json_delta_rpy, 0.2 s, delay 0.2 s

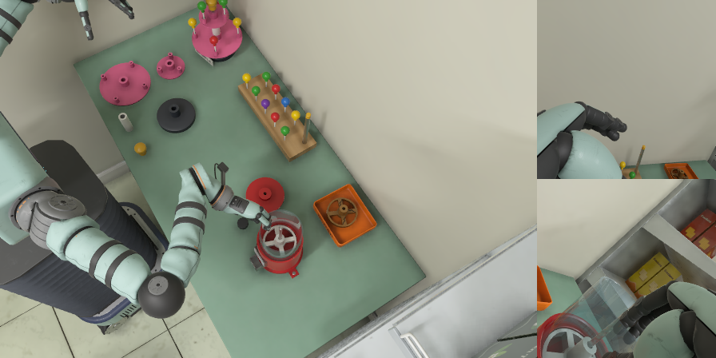R 426 -496 187, 16 -40 -90, 34 -84 43, 19, tips 13 23 104, 18 54 105, 3 55 105. L 405 -27 523, -6 -85 -53, -100 8 -2, 81, tips 13 10 103, 18 -89 104, 3 -89 105. Camera 201 -787 1335, 25 30 -92, 75 -66 0

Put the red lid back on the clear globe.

{"right": {"position": {"x": 0.0, "y": 0.6, "z": 3.3}, "grip": 0.32}}
